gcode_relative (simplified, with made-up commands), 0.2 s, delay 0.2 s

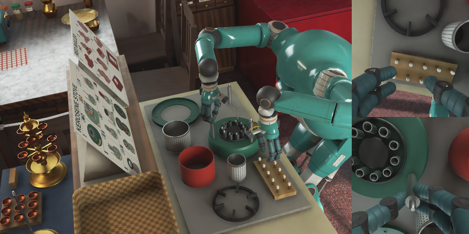R 501 69 170, 0 0 -100, 80 60 -1, 7, tips 0 -12 145, 12 11 146, -12 12 146. L 400 370 200, -1 0 -100, 14 -99 0, 35, tips 0 27 145, 12 -26 146, -12 -26 147. Base. Camera 892 1426 1245, -14 -79 -60, -96 26 -11

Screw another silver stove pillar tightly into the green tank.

T1 G91 G1 X0.1 Y0.4 Z-0.1 A-0.3 B0.1 C-7.1 S0.0
T1 M100 (middle) 0.0 1.3 0.7
T2 G91 G1 X0.0 Y0.0 Z0.0 A0.0 B0.0 C0.0 S35.3
